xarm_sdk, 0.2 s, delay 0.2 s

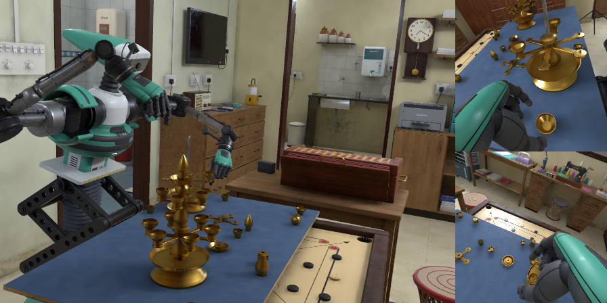R 457 -299 414, 0 36 -93, 100 1 0, 28, tips 15 17 124, 15 77 126, 7 44 74, -10 40 66, -22 39 60. L 390 271 103, -30 -18 -93, -50 87 -1, 37, tips 15 -11 125, 15 -83 125, 7 -43 74, -10 -41 66, -22 -39 59. Base. Camera 1075 -1380 581, -34 92 -20, 93 36 6
right.set_servo_cartesian([456.8, -298.7, 414.0, 179.8, -21.1, 90.5])
right.set_gripper_position(249)
right.move_thumb(14.7, 17.2, 124.4)
right.move_index(15.0, 76.8, 125.5)
right.move_middle(6.5, 43.8, 73.8)
right.move_ring(-9.8, 40.5, 66.2)
right.move_little(-21.7, 39.4, 59.6)
left.set_servo_cartesian([390.2, 271.4, 102.6, -179.5, -20.8, -150.3])
left.set_gripper_position(329)
left.move_thumb(15.4, -10.8, 124.7)
left.move_index(15.3, -82.8, 125.5)
left.move_middle(6.6, -43.1, 74.1)
left.move_ring(-9.9, -40.5, 66.3)
left.move_little(-21.5, -38.7, 59.5)
base.move(0.0, 0.0, 0.0)

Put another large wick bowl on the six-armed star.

right.set_servo_cartesian([456.0, -298.8, 413.7, 179.8, -21.2, 90.5])
right.move_thumb(15.1, 17.6, 124.4)
right.move_index(15.0, 76.9, 125.5)
right.move_middle(6.6, 44.2, 73.2)
right.move_ring(-9.8, 40.4, 65.5)
right.move_little(-21.5, 39.4, 59.7)
left.set_servo_cartesian([382.5, 268.6, 90.5, -179.5, -20.8, -149.3])
left.set_gripper_position(279)
left.move_thumb(15.4, -16.8, 124.7)
left.move_index(15.3, -77.8, 125.5)
left.move_middle(6.6, -43.1, 74.2)
left.move_ring(-10.0, -41.1, 65.5)
left.move_little(-21.2, -39.4, 59.1)
base.move(0.0, 0.1, 0.0)
